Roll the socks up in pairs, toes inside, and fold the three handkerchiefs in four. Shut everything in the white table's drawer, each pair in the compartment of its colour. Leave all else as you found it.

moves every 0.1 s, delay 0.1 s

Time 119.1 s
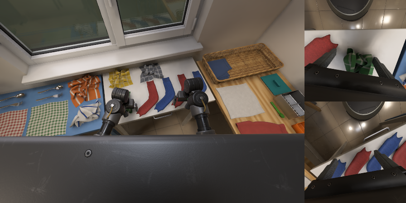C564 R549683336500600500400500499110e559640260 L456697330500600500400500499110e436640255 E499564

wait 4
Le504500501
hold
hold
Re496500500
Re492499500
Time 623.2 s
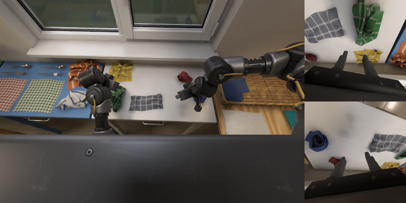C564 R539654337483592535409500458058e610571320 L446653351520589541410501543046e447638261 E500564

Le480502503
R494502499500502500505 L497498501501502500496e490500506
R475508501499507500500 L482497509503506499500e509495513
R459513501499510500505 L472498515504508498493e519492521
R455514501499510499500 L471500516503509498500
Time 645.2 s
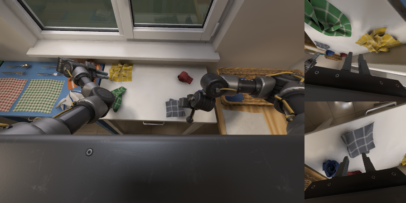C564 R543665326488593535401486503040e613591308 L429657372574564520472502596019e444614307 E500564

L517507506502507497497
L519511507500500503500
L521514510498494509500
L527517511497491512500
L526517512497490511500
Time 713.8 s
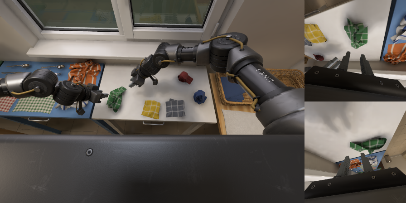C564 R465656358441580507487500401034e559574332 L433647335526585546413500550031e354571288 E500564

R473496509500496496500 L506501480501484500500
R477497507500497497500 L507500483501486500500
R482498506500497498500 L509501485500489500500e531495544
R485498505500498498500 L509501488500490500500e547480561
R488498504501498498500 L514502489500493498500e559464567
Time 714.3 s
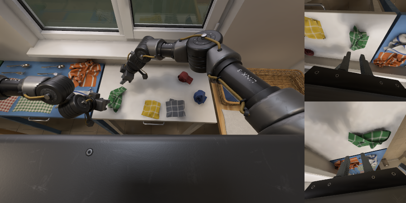C564 R451655363445584503495500400034e540571330 L437648324513584553403501523028e363574300 E500564

R490498503 L512503491500495498500e564449563
R492499503500499499500 L496501497500495501500e562442549
R495499502 L488497502501496503500e540458529
L491498502e517481509
Le504495501
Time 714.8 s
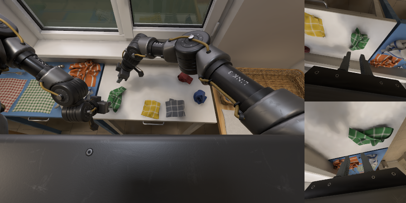C564 R447654364447585501497500400034e529570327 L437647321509583555401501515028e390552326 E500564

R499500499
hold
hold
hold
R501499500
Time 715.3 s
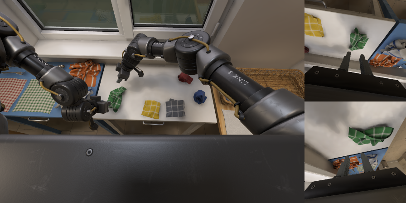C564 R447654364447585502497500400034e530570327 L437647322509583555401501514028e391551327 E500564

hold
hold
hold
R500502500 L500502500
R500507499e499504500 L500508500e501507500
R500515499e500513501 L500515499e506512503
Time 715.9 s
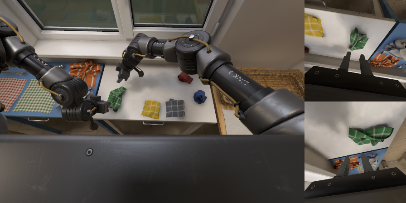C564 R447654364447585502497500400034e529570327 L437648322509583555401501514028e390552326 E500564

R500522500e499521500 L500522500e497523498
R501528501e498526498 L500527501e487534492
R500528500e498526498 L499528500e487535492
R499524500e499524499 L499524500e495527497
R500522500e500523500 L500522500e501522501
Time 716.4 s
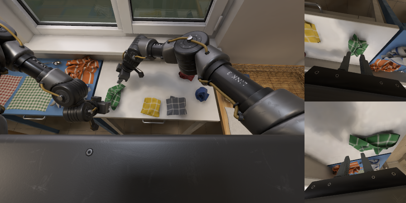C564 R447655364447585502497500400034e529571327 L437649322508583555401501514028e388556324 E500564

R501518500e502520501 L501518500e511513506
R502511500e503513502 L501511500e515503509
Le510498505
Le503499500
Le500500499
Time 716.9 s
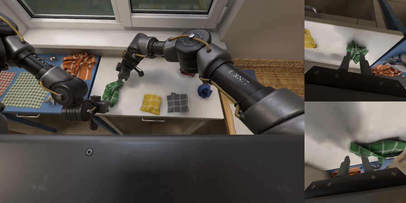C564 R447653364447585502497500400034e530569327 L437647322509583555401501514028e391550327 E500564

R499500499 Le500501499
Le500501499
Le501500499
Le501500499
R500500499 L501501499
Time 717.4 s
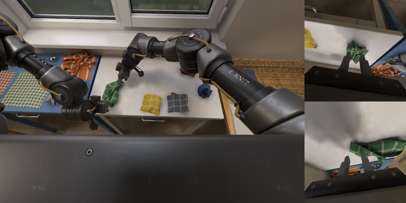C564 R447653364447585502497500400034e530569327 L437647322509583555401501514028e392550327 E500564

R500502498 L502505498
R499505498500500499497 L503510498
R499507498 L504513498500501500500e475526483
R499508497 L504515497500502500500e458539469
R499509498500500499500 L504516497500502500500e446554452
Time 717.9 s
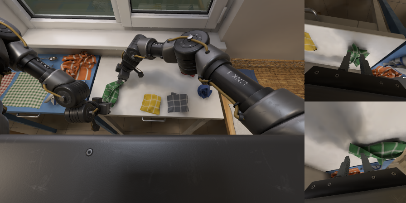C564 R446654363448585502497500400033e529570327 L438650321509583555401501515028e388557324 E500564

R499510498 L503515500e444562436
R500511499 L501514503e452558429
R500510499 L499511504e468542440
R500507500 L500507505e483525462
R501505500 L502503505501500500500e493513482
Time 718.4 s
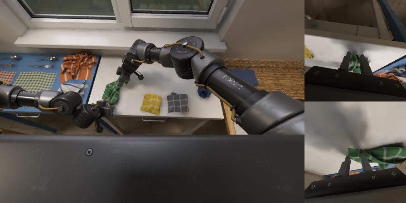C564 R447660363449586502497500400031e527573325 L439660321509583554401500516028e365584296 E500564

hold
hold
hold
hold
hold
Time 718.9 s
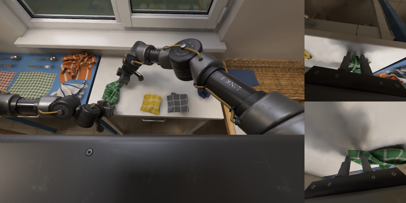C564 R446662362448586501497500400031e526574324 L439661322509583555401500516028e363587291 E500564

R500499500 L500500501500501500497
R500499499500500500497 L500500501500501500492
R500498498
R500498498 L500499500500500500493
R500499498
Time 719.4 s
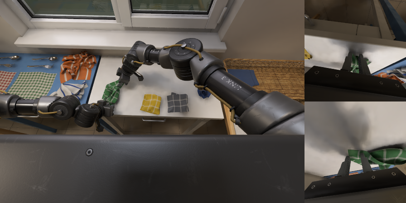C564 R446661362448586502497500400030e526574324 L439661323509583555401500517020e362587291 E500564

R500501498 L501500501500501500495
R500502498
L500500500500500500497
R500501499
R500501500 L500500499500500500506
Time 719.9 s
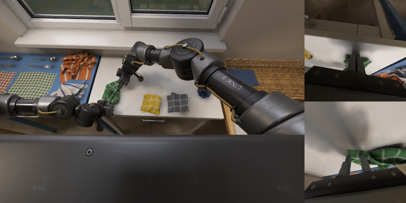C564 R446662361448586502497500400028e527574325 L439661323510583555402500517002e362587291 E500564

hold
R500501500 L500500500
hold
hold
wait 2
L500500500500500500497
